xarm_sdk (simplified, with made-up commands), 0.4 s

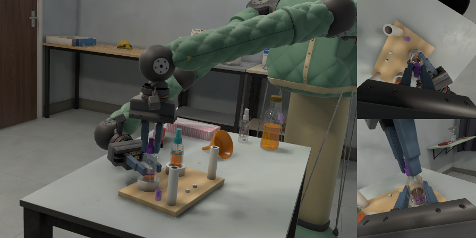R 1047 78 69, 15 98 -14, 99 -15 0, 35. L 1046 75 125, 0 0 -100, 52 -85 0, 20. Base. Camera 1727 756 449, -73 -64 -25, -67 73 9
right.set_servo_cartesian([1046.9, 78.0, 68.8, -178.5, -82.1, 79.9])
right.set_gripper_position(268)
left.set_servo_cartesian([1046.2, 75.0, 124.8, 179.7, 0.1, 31.5])
left.set_gripper_position(158)
base.move(0.0, 0.0, 0.0)

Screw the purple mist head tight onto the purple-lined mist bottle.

right.set_servo_cartesian([1046.8, 77.5, 69.1, -178.3, -82.0, 79.8])
right.set_gripper_position(251)
left.set_servo_cartesian([1046.4, 75.7, 123.6, 180.3, -0.2, -20.1])
left.set_gripper_position(113)
base.move(0.0, -0.1, 0.0)
